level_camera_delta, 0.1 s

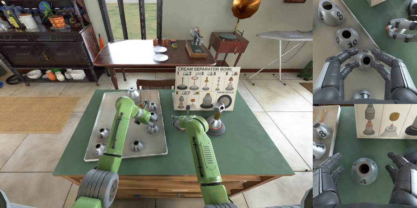R 163 637 488, -3 70 71, 100 0 4, 109, tips 19 -63 147, 18 63 147, -18 63 147, -18 -63 147. L -29 627 460, 44 85 28, 79 -21 -58, 30, tips 18 23 147, 18 -23 147, -18 -23 147, -18 23 146. Base. Camera 694, 0 72 70, 100 0 0

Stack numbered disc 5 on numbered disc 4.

R500500500500500500501t500500500i500499500m500499500r500500500 L499507504500500500493t500495500i500505500m500505500r500496500 B500500500
